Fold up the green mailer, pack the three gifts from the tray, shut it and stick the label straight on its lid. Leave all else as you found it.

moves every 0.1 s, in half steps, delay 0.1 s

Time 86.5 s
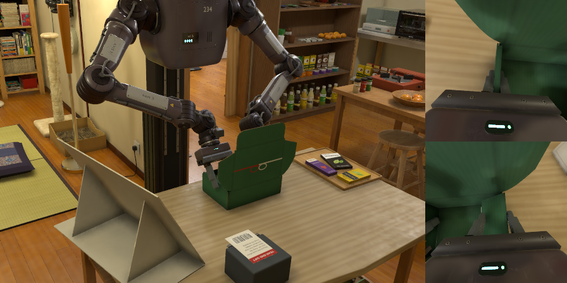C523 R512670551533579448416500446042e416589553 L554680575532580449416500446009e579603676

R495528489500500500490
R492522492
R491518495500500500490
R489508494500500500471
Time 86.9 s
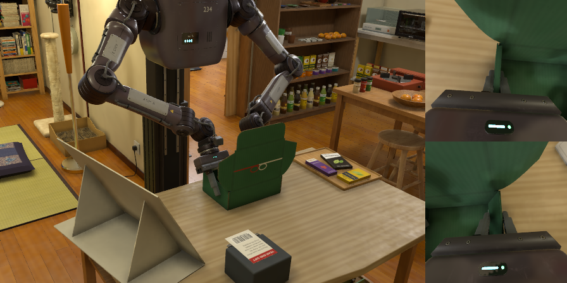C523 R511675548533579448416500446024e418589553 L554680575532580450416500446009e579603676

R487504495
hold
hold
R496502500
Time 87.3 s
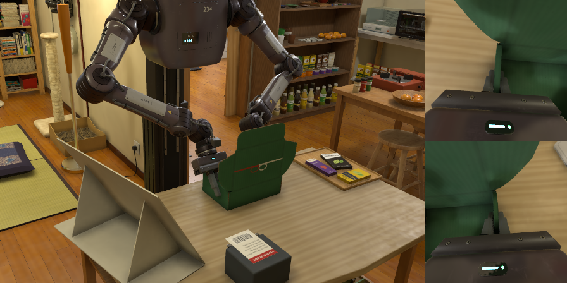C523 R510676547534578448416501446010e417588552 L554681575532580450416500446009e579603676

hold
hold
R497500499501500502507
hold
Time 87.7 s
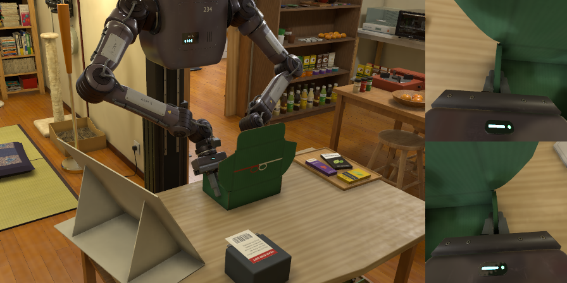C523 R510676547533579448416500446009e416588552 L554680575532580450416500446009e579603676

R498504501
R498508501500500500507
R496514502
R496522502
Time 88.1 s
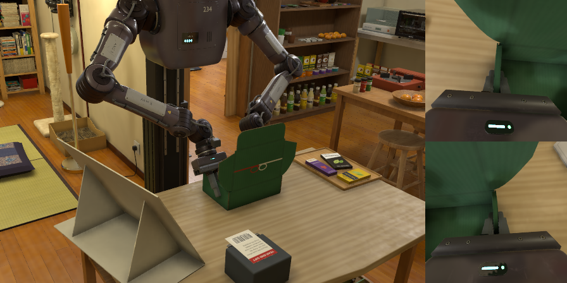C523 R510676547534578448416500446009e416588553 L554681575532580450416500446009e579603676

R496528502
R496530502
R496532502
R496532502
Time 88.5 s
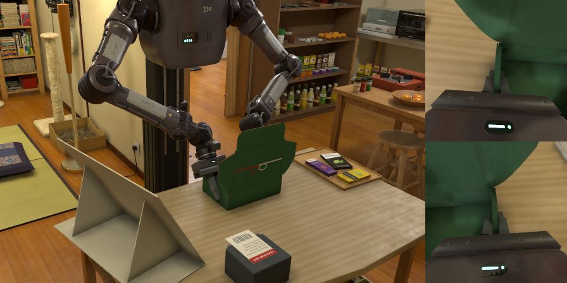C523 R510679547533578447415500447009e418589553 L554681575532580450416500446009e579603676

R497536503503500501500e516508502
R496540502
R496536502499500498507
hold
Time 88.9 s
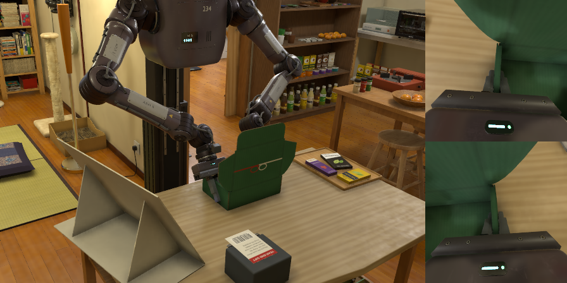C523 R510681547532580449415500447010e419590553 L554680575532580450416500446009e578603675

hold
hold
hold
R498530501495500498500
R497530499495500498520 L501500497497500497521
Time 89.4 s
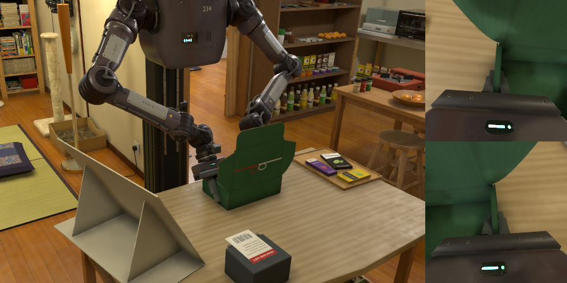C523 R510681547532580450415501447010e418590553 L554680575532580449416500446009e578603675

hold
hold
hold
hold
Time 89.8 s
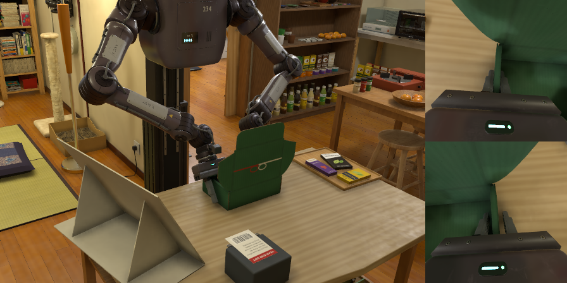C523 R510681548532581451415501447030e418590554 L554680575533580449416500446017e579603675

hold
R496516502 L497492503500500500500
R491474510497500499500 L488454514507500506500
R487436521503500501500 L481420523513500510540e490508543
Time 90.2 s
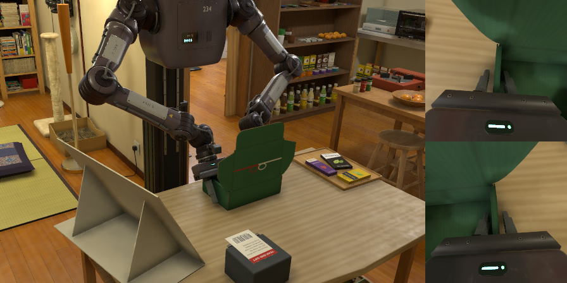C523 R510681547532581451415500447030e418590554 L554680576532580449416500446030e579603676

R489420524505500502500 L485422530515502509540e472520542
R483434527509500507500 L494440533515502509540e445540534
R483442522513500510500 L500450530515500509540e415558520
R480450515513492510500 L526466537516502506540e405556521
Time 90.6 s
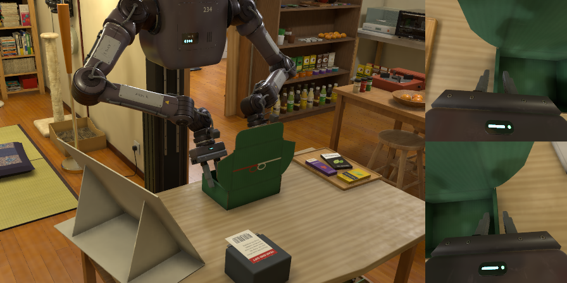C523 R506668552528585456416501446030e410592557 L551665581525587458415499447030e573608685

R476462510509482507500 L564484549515510505540e419540523
R475476508504472505500 L585498558513514505534e458516520
R483484507502466504500 L593506561512512504500e502496514
R487490505501464502500 L596510557512512504500
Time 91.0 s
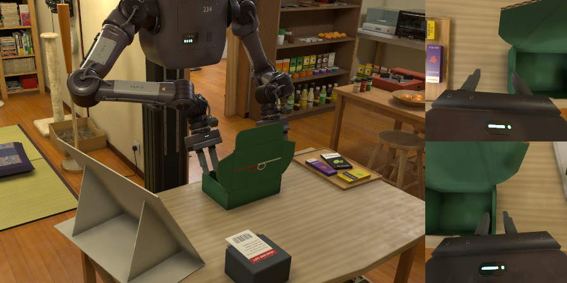C523 R501659555529590466423500436030e406592559 L562660590519592466412500453070e557616690

R486492504500462500500 L597510555510512504500e554466521
R486492502500462500500 L594510554510514504500e581442529
R484494504500462500500 L592510555512514504500e589426530
R484494504500462500500 L592508555510512504500e580418525
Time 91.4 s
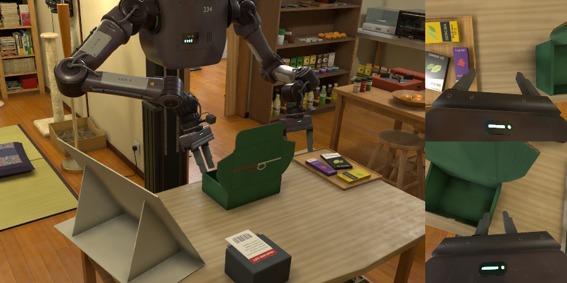C523 R499657556536590476445500417030e398585558 L583663602513595472407501463093e569608696

R484494503500462500500 L592508555510512504500e558432519
R483494501500462500500 L592510553510514504500e541450509
R481496501500464500500 L589510552510514502500e536454502
R481496501500464500500 L586508551510512502500e528462495
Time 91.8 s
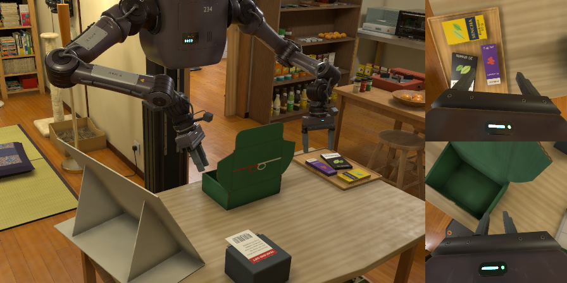C523 R495656556541590487472500404030e392578559 L604665614507598479404501472093e583593700

R481496501500462500500 L580506547510512502500
R481496501500462500500 L561506537508510503500
R481496501500464500500 L539504525505506502500
R483494501500462500500 L521500513
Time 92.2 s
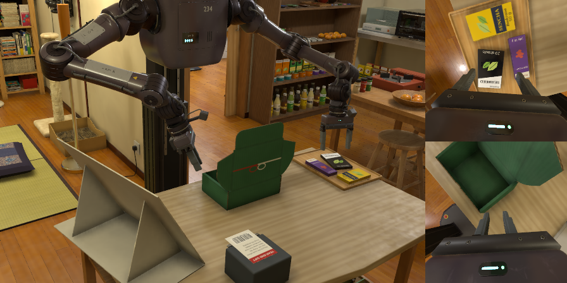C523 R492655556543590500500499400030e389574559 L622667623503599485402500481093e587587699

R481496501501462502500
R481496501501464502500 L499498503
R483496501500462500500
R481496501500462500500
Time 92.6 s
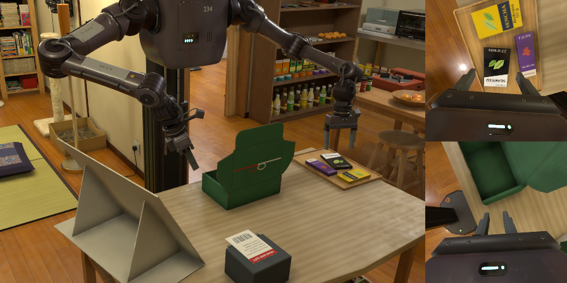C523 R488654556541590512529500404030e388572558 L625667625502599486402500482093e588586698

R482494503500464500500
R487496501500474500500
R494498500500488500500
hold
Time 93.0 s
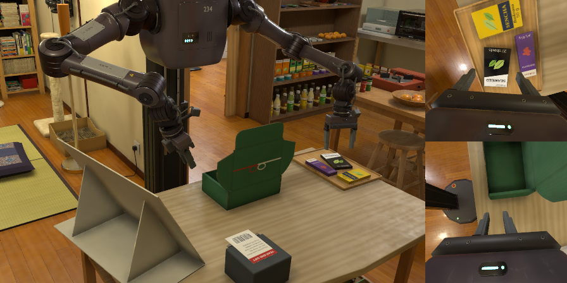C523 R485653556537590522552500415030e390571557 L625667625502599486402500482093e588586698

hold
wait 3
L497498499
hold
hold
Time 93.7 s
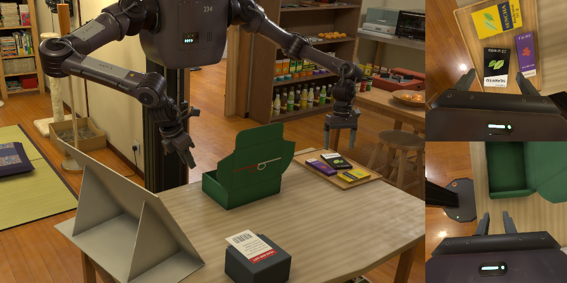C523 R485653556536591523553500415030e390571557 L625667625502599486402500482093e588586698

L497502503
L495518504500496500500
L496536506500494500500
L495544504
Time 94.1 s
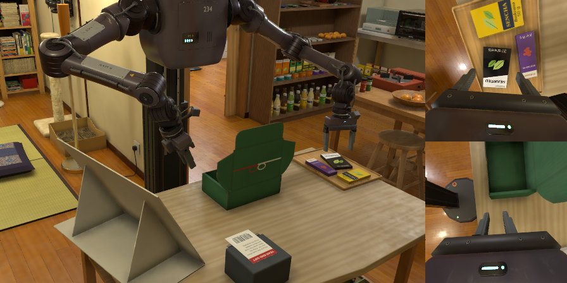C523 R485653556536590523553500415030e390571557 L624670625502599486402500480093e588587698

L497544503500498500500
L499534503
L498524501
L498512501
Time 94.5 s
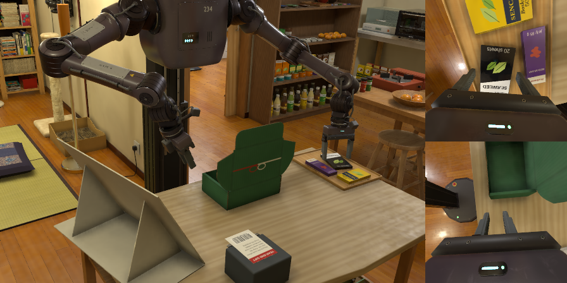C523 R485653556536590523553500415030e390571557 L624679625502599486402499479093e586590697

hold
hold
L498498501499500498496
hold
hold
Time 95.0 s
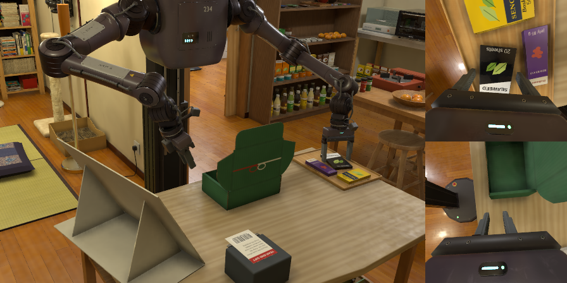C523 R485653556536590523553500415030e390571557 L624680625503599486402500479093e585591696

L498496501500500500496
hold
L498498501500500500496
hold
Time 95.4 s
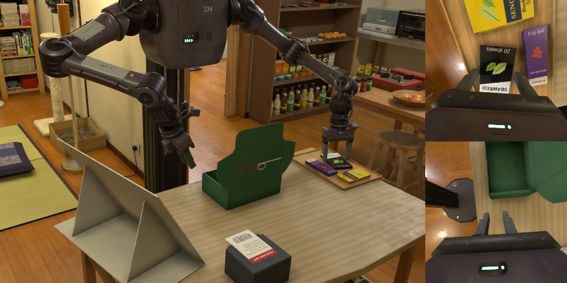C523 R485653556536590523553500415030e390571557 L624680625503599486402500479085e586591697

L498498501500500500496
hold
L499498503500500500496
hold
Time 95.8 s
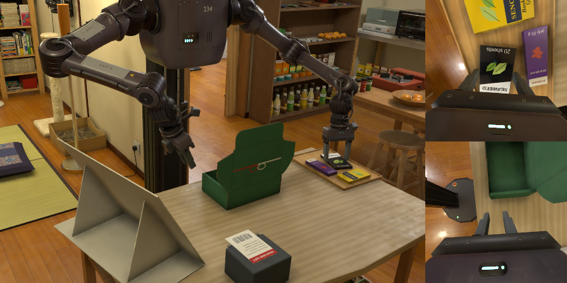C523 R485653556536590523553500415030e390571557 L624680625503599486402500479077e586591696

L496500502500500500496
hold
hold
L498498501500500500506
hold
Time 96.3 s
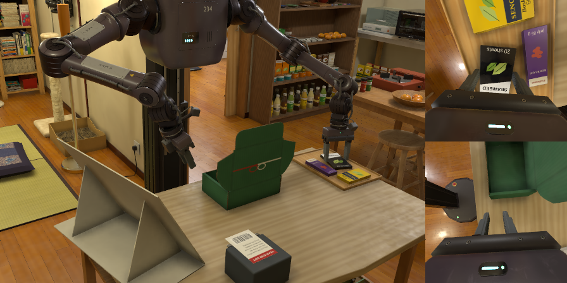C523 R485654556536590523553500415030e390571557 L624680625503599486402500479073e586591696

hold
L498458501500510500500
L498418501500522500500
L493408499500530500500e525454509
L482422493500534500500e528450504
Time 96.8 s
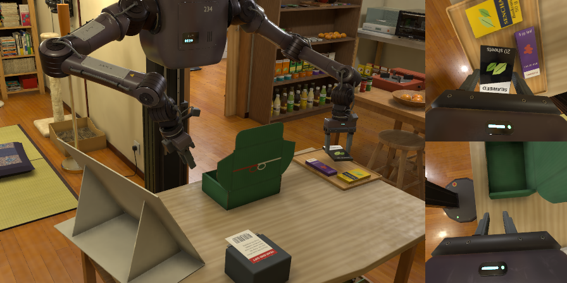C523 R485653556536590523553500415030e390571557 L624669625502599486401500490073e587587698

L463444483500536500500e523458497
R498500501 L443466472500536500500e518472490
L428484463500536500500e515482483
L418492461501536502500e513488475
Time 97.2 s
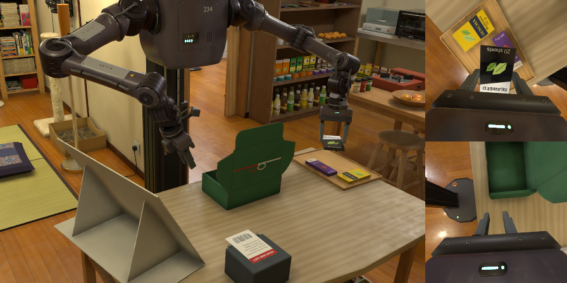C523 R485654557536591523553500415030e390571557 L615659620498599486402501517073e592577699

L416494459501536502500e511496469
L418496459498536501500e509504464
L418496459498538501500e509502459
L416494459500538500500e510498452
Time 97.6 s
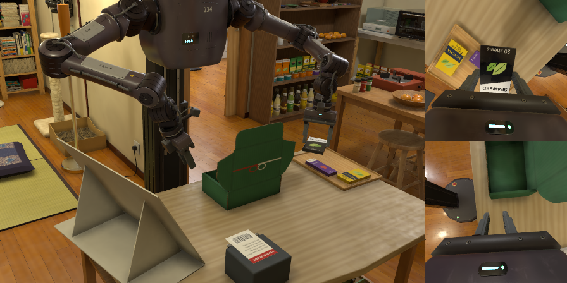C523 R485654556536590523553500415030e390571557 L596658611494599487410500544073e595576693

L418494459500536500500e511494443
L418496459500536500500e511492439
L418496459500536500500e509490433
L418496459500536500500e506490430
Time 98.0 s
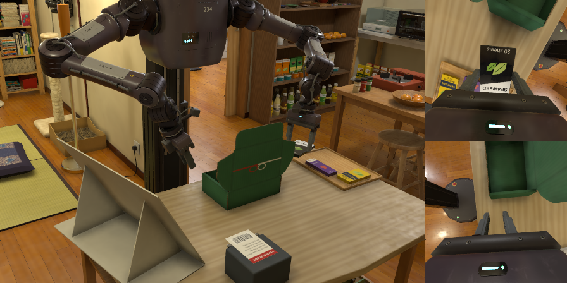C523 R485654556536590523553500415030e390571557 L578657602491599490427500568073e597574682

L418496459500534500500e500490422
L417496457500530500500e495490415
L414498451500518500500e489492411
L412500446e479498409
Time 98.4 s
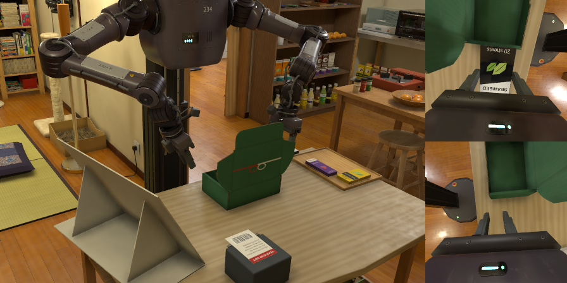C523 R485654556536590523553500415030e390571557 L559657592489599492445500584073e597572665

L413500443e472496408
L413502443e464500409
L413504443e455508413
L416512444
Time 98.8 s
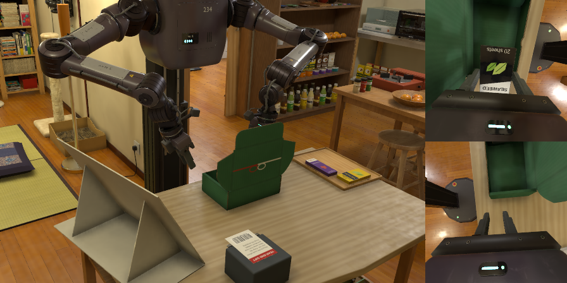C523 R484654556536590523553500415030e390571557 L540658579489599493446500584073e591572645

L431540455
L450570469
L474582485
L495580498
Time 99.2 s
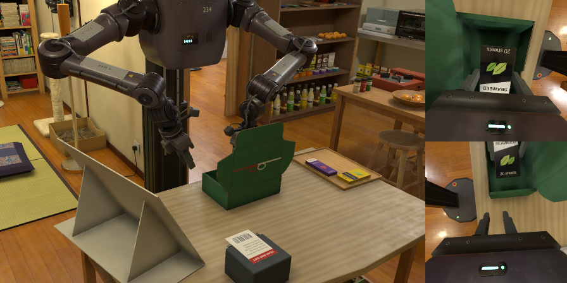C523 R484654556536590523553500415030e390571557 L526669570489599493446500584073e579577630

L502560504
L502536504
L502516504
hold
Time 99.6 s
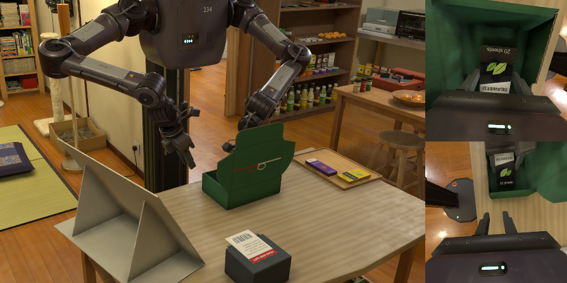C523 R485654556536590523553500415030e390571557 L526681569489599493446500584073e575584630

hold
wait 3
L504500505
hold
hold
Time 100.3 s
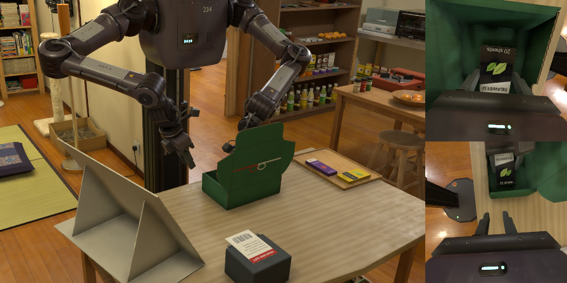C523 R484654556536590523553500415030e390571557 L526681570489599493446500584073e575584630

hold
L502500504500500500516
hold
hold
hold
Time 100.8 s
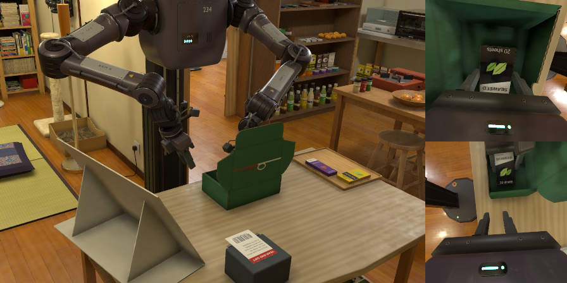C523 R484654556536590523553500415030e390571557 L526681570489599493446500584080e575584631

hold
hold
L501474502
L501432502
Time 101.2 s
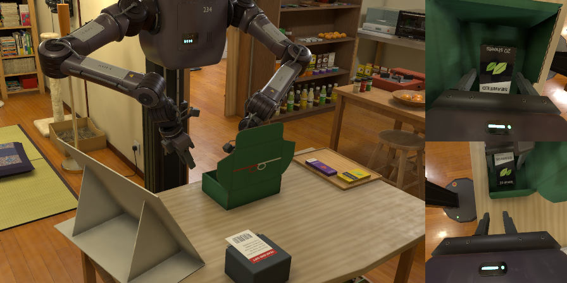C523 R484654556536590523553500415030e390571557 L526681570489599493446500584089e575584631

L509408507
L524408520
L545428535
L568456549501502502500e550466553
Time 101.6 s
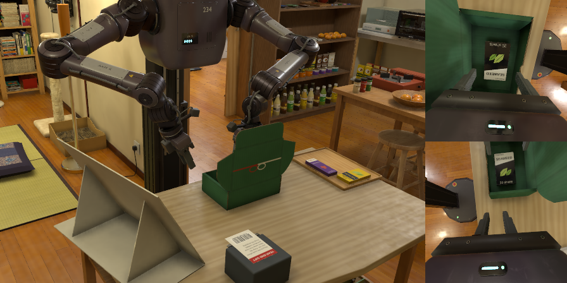C523 R484654556536590523553500415030e390571557 L530662572489599492446501584089e581577633

L580480557e553460564
L584492560e547468571
L582496561e539480577
L584498560e533480577
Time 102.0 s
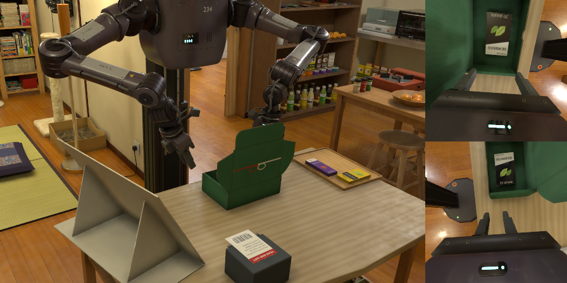C523 R485654556536590523553500415030e390571557 L548658584488599493446500584089e593570647

L585500558e525482576
L585502558
L586502551500502500500
L592502539
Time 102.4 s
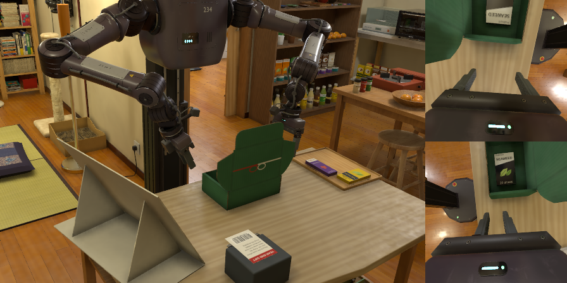C523 R484654556536590523553500415030e390571557 L567658597488599493447500585089e599566665

L597502520
L595502495
L592500472
L591498459
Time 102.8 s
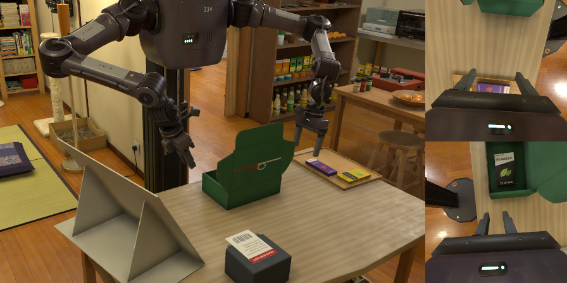C523 R485654556536590522553500415030e390571557 L589659598488599493447500585089e600563673

L589500458e494494444
L591504464
L594510480499500498496
L596518501
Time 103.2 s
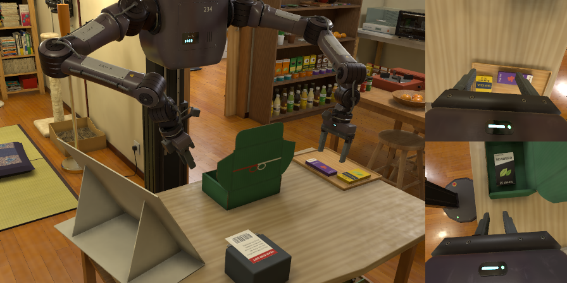C523 R485654556536590523553500415030e390571557 L609660589487599493447499585089e599562662

L590522519
L579524528499502498500
L559520527
L539514521499500498496
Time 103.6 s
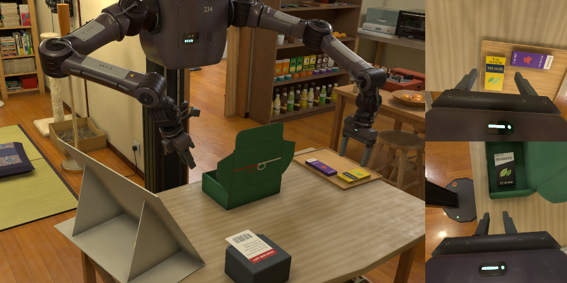C523 R485654556536591522553500415030e390571557 L628665593487599493448500586085e596565653

L520506511
L504500505500500500497
L499498503
hold
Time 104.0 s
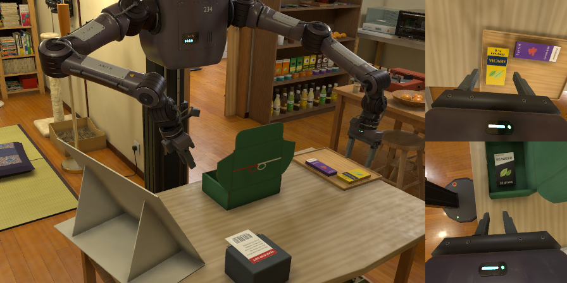C523 R485654556536590523553500415030e390571557 L633667595487599492448500586078e595566650

hold
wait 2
L494498502
L493496503
hold
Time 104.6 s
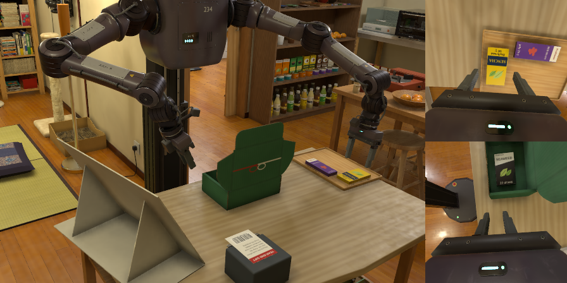C523 R485654556536590523553500415030e390571557 L632667594488599492448500586078e595566650

hold
L497502503
L495520504
L494538507
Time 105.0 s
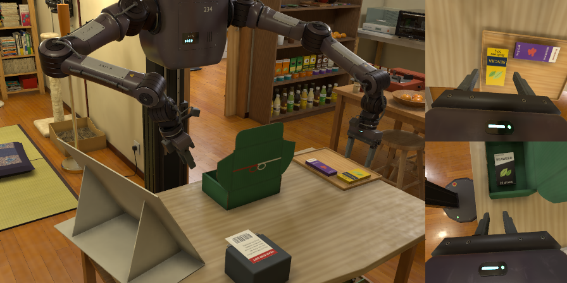C523 R485654556536590523553500415030e390571557 L632667595488599492448500586078e595566650

L496546506
L497544503
L497536503
L497526503
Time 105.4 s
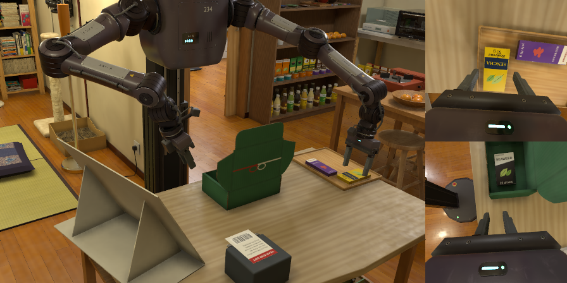C523 R485654556536591523553500415030e390571557 L632676595487599492448500586078e591572645

L495512504
hold
hold
L497496503500500500496
